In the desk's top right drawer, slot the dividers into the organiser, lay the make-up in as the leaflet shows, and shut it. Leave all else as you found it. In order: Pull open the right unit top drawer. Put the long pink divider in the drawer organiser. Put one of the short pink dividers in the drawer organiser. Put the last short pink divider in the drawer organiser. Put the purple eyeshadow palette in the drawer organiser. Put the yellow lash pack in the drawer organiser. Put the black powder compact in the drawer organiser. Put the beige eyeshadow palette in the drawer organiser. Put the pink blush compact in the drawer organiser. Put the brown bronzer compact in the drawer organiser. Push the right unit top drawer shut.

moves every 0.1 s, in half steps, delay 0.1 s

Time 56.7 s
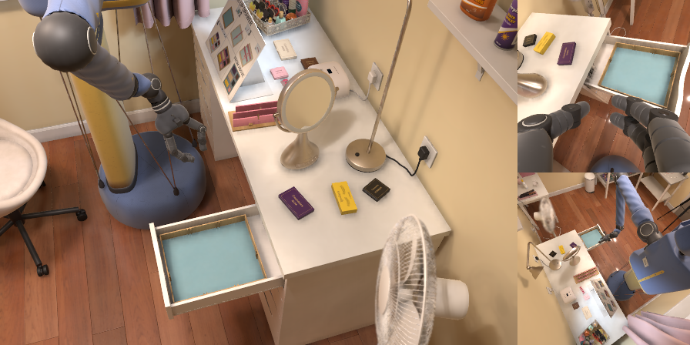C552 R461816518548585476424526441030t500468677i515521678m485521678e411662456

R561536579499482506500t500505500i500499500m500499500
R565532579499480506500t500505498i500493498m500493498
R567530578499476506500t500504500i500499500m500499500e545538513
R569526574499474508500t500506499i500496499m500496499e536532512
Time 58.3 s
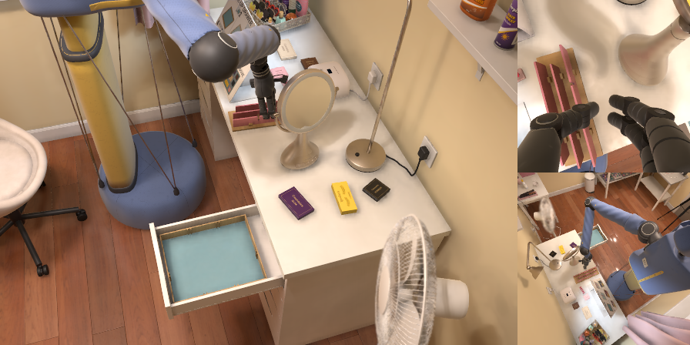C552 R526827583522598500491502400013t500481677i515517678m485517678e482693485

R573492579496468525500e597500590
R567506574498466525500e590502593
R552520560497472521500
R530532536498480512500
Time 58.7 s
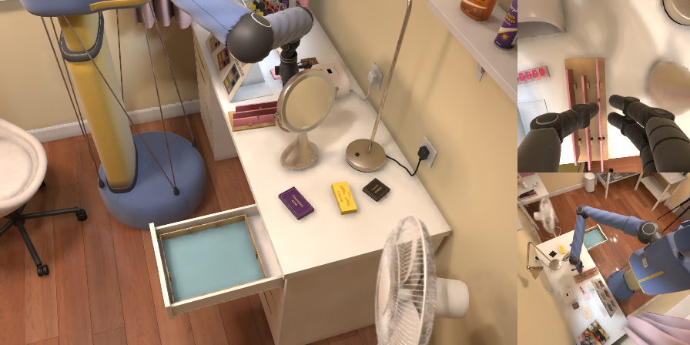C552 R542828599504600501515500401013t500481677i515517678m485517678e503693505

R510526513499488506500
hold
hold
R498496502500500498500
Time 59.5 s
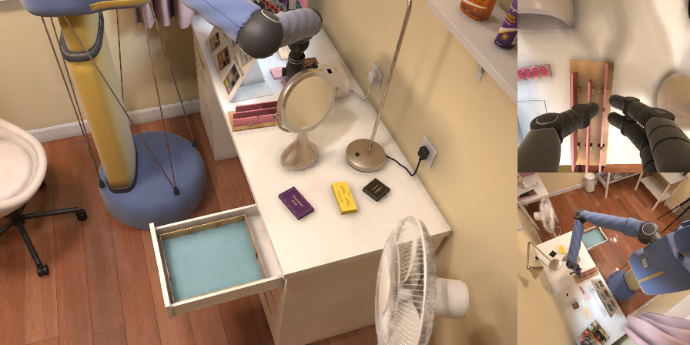C552 R544832602500600500522500402013t500481677i515517678m485517678e509696513

R494496499
hold
hold
R498502502
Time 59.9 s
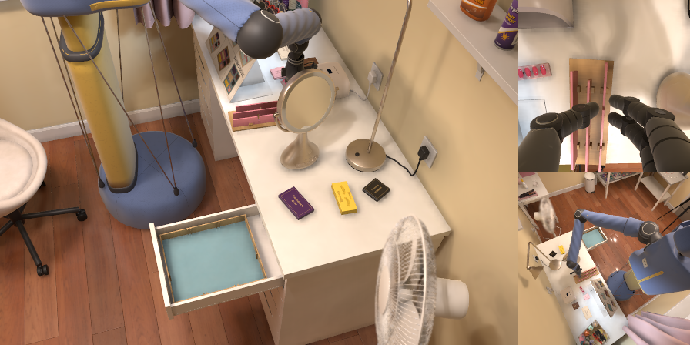C552 R544832602500600500522500402013t500481677i515517678m485517678e509696513

R498520500
R498538498
R495548497
R495548497
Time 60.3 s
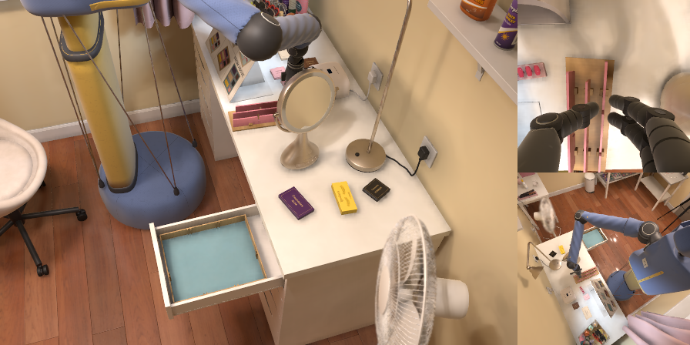C552 R544839601499600500522500402013t500481677i515517678m485517678e509699514

R496540499
R498530500
R498524502
R498520502
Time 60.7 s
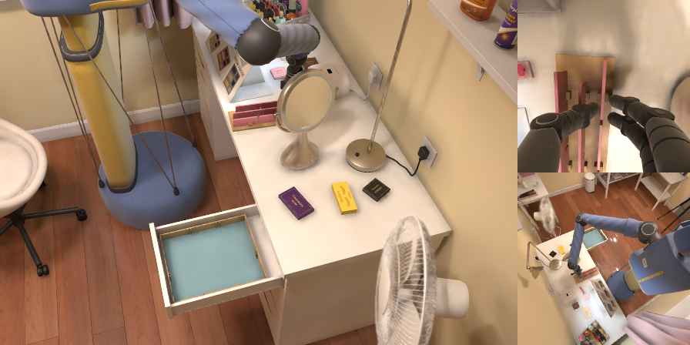C552 R544847601499600500522500402013t500481677i515517678m485517678e508704515

R496512501
hold
hold
Rt500499500
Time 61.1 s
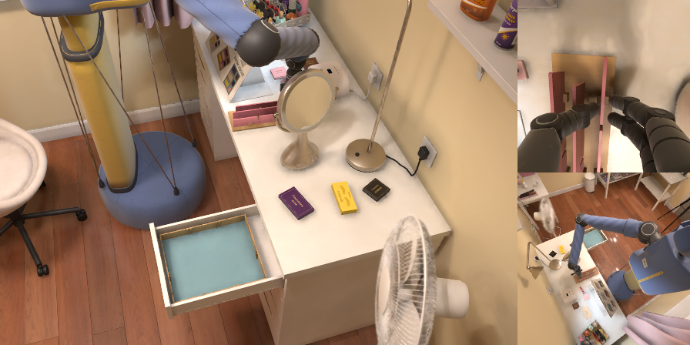C552 R544850601500600500522500402013t500482677i515517678m485517678e508705516

R498496502t500504500i500495500m500495500
R499496504t500505500
R497496507t500505500i500494500m500494500
Rt500505500i500494500m500494500
Rt500505500i500494500m500494500
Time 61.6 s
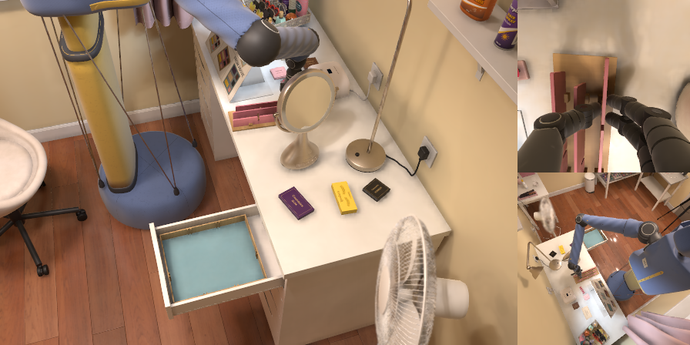C552 R544850601500600500522500402004t500486677i515513678m485513678e508705516

R498498502t500504498i500497498m500497498
Rt500512494i500491495m500491495
Rt500520489i500485492m500485492
Rt500521489i500483492m500483492
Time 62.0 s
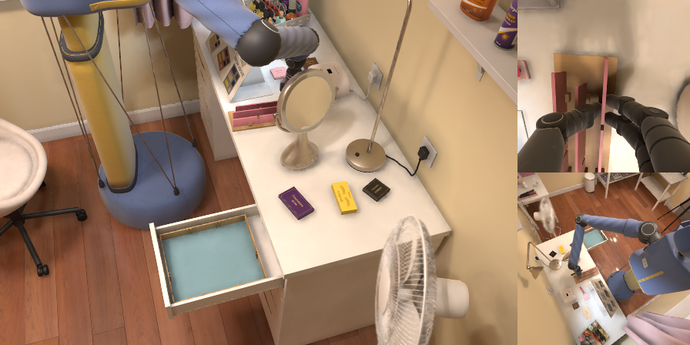C552 R544850602500600500522500402001t500488677i515511678m485511678e508706517

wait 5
R496496503
hold
R498496502
hold
R498492502
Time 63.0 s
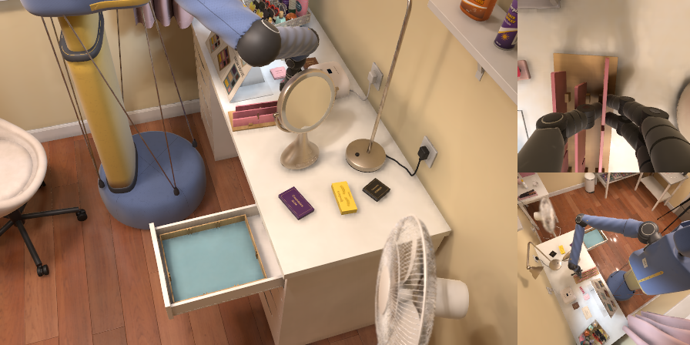C552 R543850602500600500522500402000t500489676i515510678m485510678e509706517

R498472502
R498450502
R498436502
R494430499500506500500
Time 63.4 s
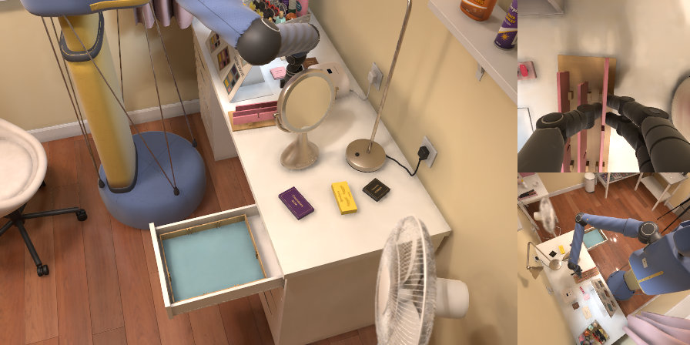C552 R544845602500600500522500402000t500489676i515510678m485510678e508703515

R484424486497524496500e489462469
R467426469495540493500e474464453
R449436449496548486500e456470438
R430454432495548485500
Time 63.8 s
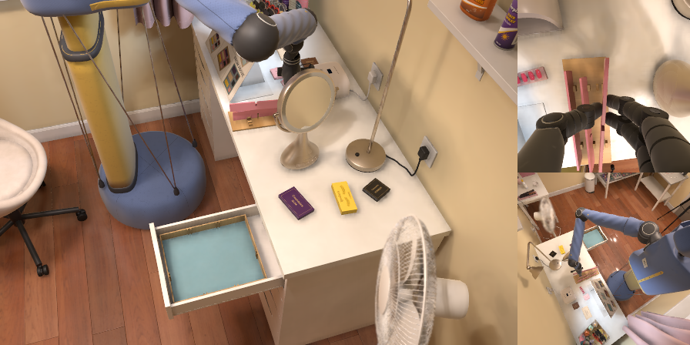C552 R540829598503600499506498400000t500489676i515510678m485510678e505695508

R423468423495544483500
R422478419495540481500
R422488419495540483500
R422494419497540482500
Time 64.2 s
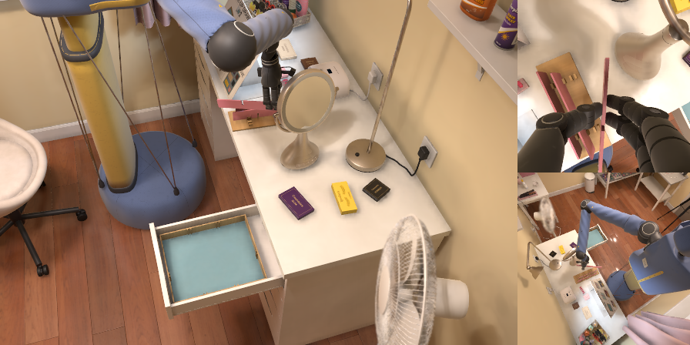C552 R525822582516598493472498404000t500489676i515510678m485510678e491691492

R426498417499542480500
R428502414501544480500e402482431
R428506414503542481500e396474434
R430510414505544483500
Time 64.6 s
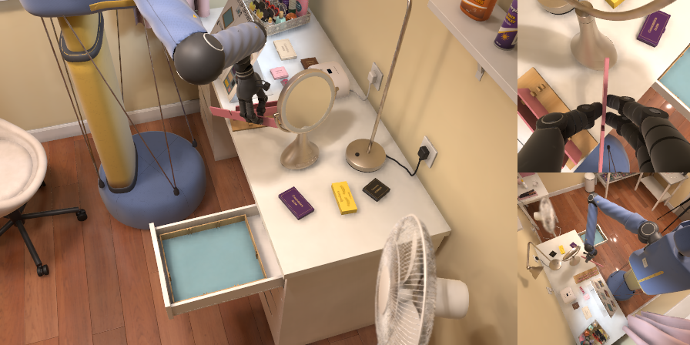C552 R510822563526595486443504418000t500489676i515510678m485510678e472689478

R433512411505544483500
R437514409505544483500
R441514408508544485500
R443516408508542485500
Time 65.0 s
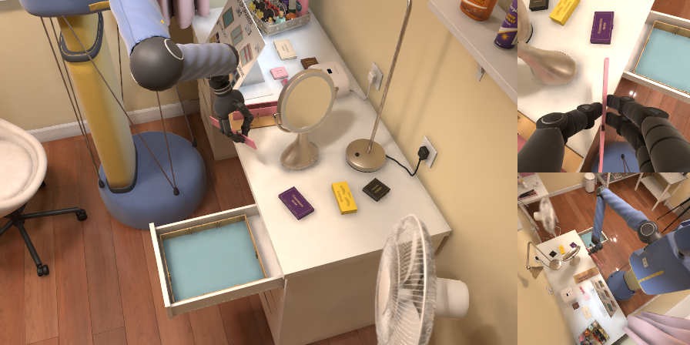C552 R496825543532592479420515442000t500489676i515510678m485510678e450683466

R444518406508540485500
R449518407508540487500
R450518405510540488500
R451520407511538490500
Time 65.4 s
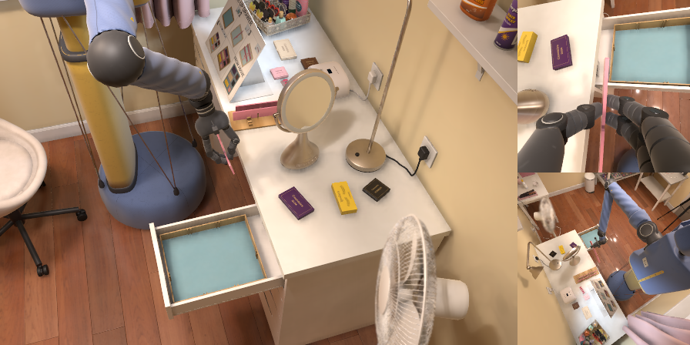C552 R484830522534590473408526471000t500489676i515510678m485510678e431674459

R452520402509538492500
R454522402511538492500
R454524402513538494500
R454524402514538496500
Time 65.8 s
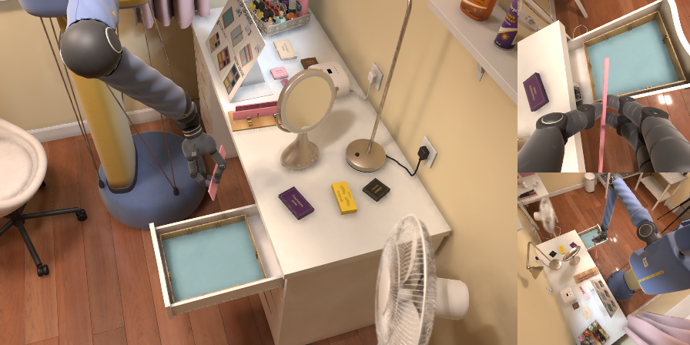C552 R474835500531590470406533501000t500489676i515510678m485510678e421666457

R458526401516538497500
R460528403518540499500
R464530402521544503500e477488496
R470532403525546504500e485498496
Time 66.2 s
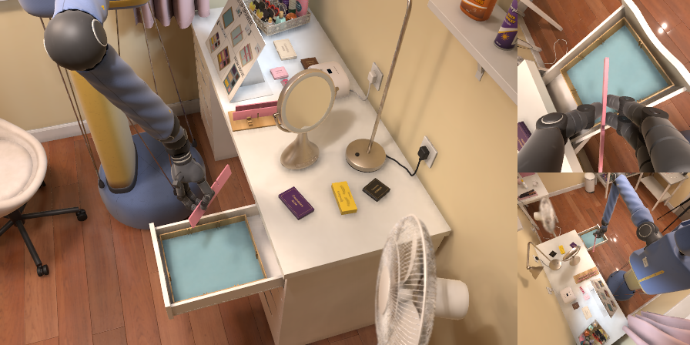C552 R465842478525593473411533533000t500489676i515510678m485510678e416660456

R479534410525548506500e500504500
R487532419526548510500e517516503
R493538430526548512500
R498542438524550510500
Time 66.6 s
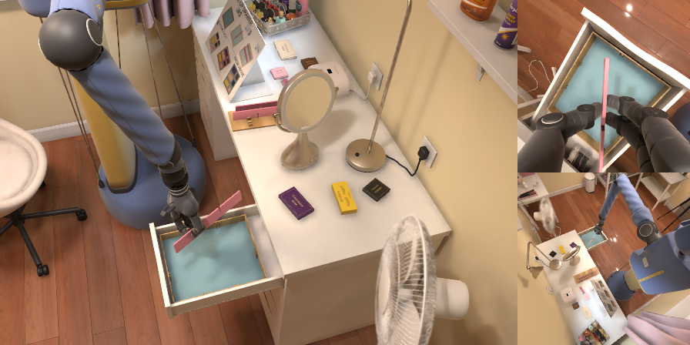C552 R460850459513598485428519567000t500489676i515510678m485510678e415661456

R501550453518550511500
R503554465514548510500
R503550481507538507500
R498538490503528504500
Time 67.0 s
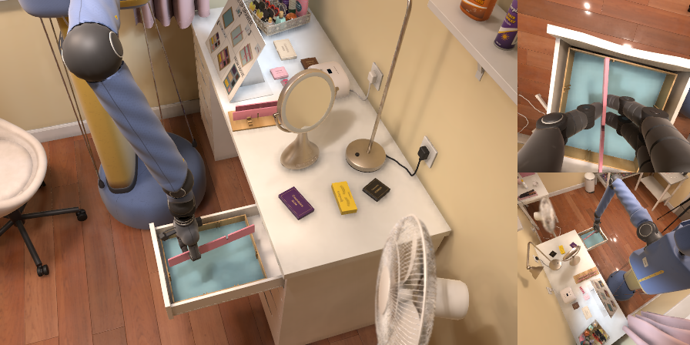C552 R460862448502600498457502590000t500489676i515510678m485510678e424670457

R498520498500516500500
hold
R498496502
hold
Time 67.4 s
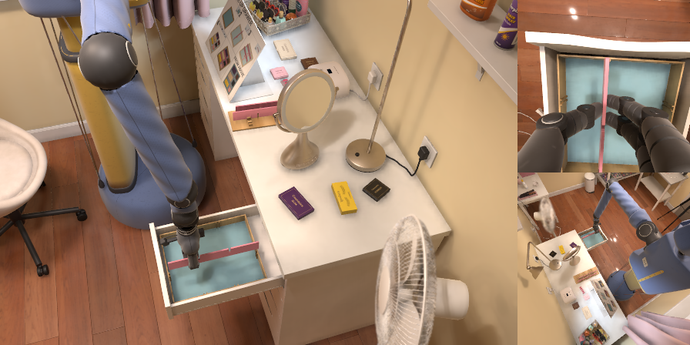C552 R460868446500600500470500595000t500489676i515510678m485510678e429675459

hold
hold
hold
R500496500
hold
